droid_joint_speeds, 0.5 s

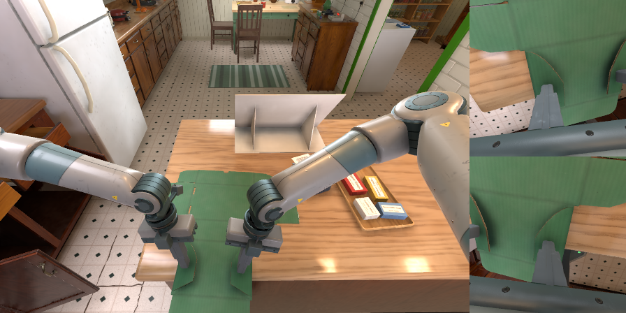R joints 89 17 -120 126 -102 53 110, 345 1 31, -20 18 -96, -2 -98 -18, 0. L joints 84 45 -116 134 -103 62 90, 347 161 32, -20 -17 -96, 2 -99 17, 0. Torso joints 847. Base. Camera 137 6 661, 71 5 -70, 7 -100 0

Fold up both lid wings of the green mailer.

[0.20, 0.05, 0.03, -0.27, 0.42, 0.16, -0.46, 1.00, 0.23, -0.04, 0.05, -0.30, 0.32, 0.19, -0.32, 1.00, -0.002, 0.000, 0.000, 0.000]
